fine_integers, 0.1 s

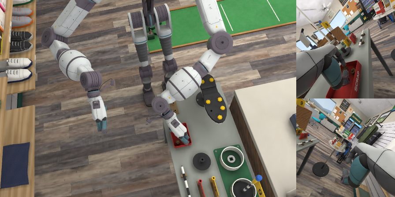R 664 -415 993, 37 -7 -93, 93 -7 37, 13, tips 24 35 134, 26 82 136, 9 54 93. L 764 -33 788, 25 24 -94, -85 -41 -33, 8, tips 25 -37 134, 27 -74 136, 9 -56 78. Base. Camera 1260 -233 2255, -48 5 -88, 25 97 -8
66414,-41453,99278,20739,19070,3256,1297,2447,3455,13360,2564,8176,13569,873,5408,9265,76367,-3305,78774,-23836,14694,-1219,791,2457,-3684,13361,2692,-7435,13578,888,-5594,7811,0,0,0

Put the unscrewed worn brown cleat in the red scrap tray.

66400,-41468,99178,20746,19076,3246,1334,2440,3461,13366,2550,8089,13555,873,5406,9245,76327,-3331,78687,-23836,14699,-1214,0,2457,-4184,13161,2792,-6935,13278,891,-5597,7802,18,-15,-6
